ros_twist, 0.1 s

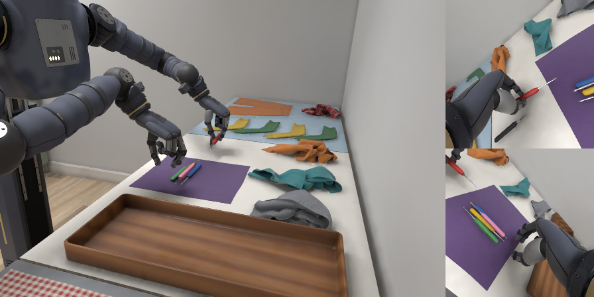R 435 -35 79, 0 0 -100, 97 24 0, 26, tips 15 27 125, 24 68 125, 7 68 126, -10 40 66, -22 39 60. L 482 255 63, 1 0 -100, -100 -9 -1, 1, tips 15 -35 124, 16 -57 125, 7 -45 63, -10 -43 56, -22 -42 51. Base. Camera 781 -744 401, -25 91 -34, 96 28 4

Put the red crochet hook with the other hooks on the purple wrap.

right_twist: {linear: {x: -0.055, y: -0.193, z: 0.018}, angular: {x: 0.01, y: 0.03, z: 0.27}}
right_gripper: {position: 0.029}
right_thumb: {thumb_x: 0.000, thumb_y: 0.000, thumb_z: 0.000}
right_index: {index_x: 0.000, index_y: 0.011, index_z: 0.000}
right_middle: {middle_x: 0.000, middle_y: 0.000, middle_z: 0.000}
right_ring: {ring_x: 0.000, ring_y: 0.000, ring_z: 0.000}
right_little: {little_x: 0.000, little_y: 0.000, little_z: 0.000}
left_twist: {linear: {x: -0.039, y: -0.133, z: -0.012}, angular: {x: 0.00, y: 0.00, z: 0.00}}
left_gripper: {position: 0.000}
left_thumb: {thumb_x: 0.000, thumb_y: 0.000, thumb_z: 0.000}
left_index: {index_x: 0.000, index_y: 0.000, index_z: 0.000}
left_middle: {middle_x: 0.000, middle_y: 0.000, middle_z: 0.000}
left_ring: {ring_x: 0.000, ring_y: 0.000, ring_z: 0.000}
left_little: {little_x: 0.000, little_y: 0.000, little_z: 0.000}
cmd_vel: {linear: {x: 0.000, y: 0.000}, angular: {z: 0.00}}
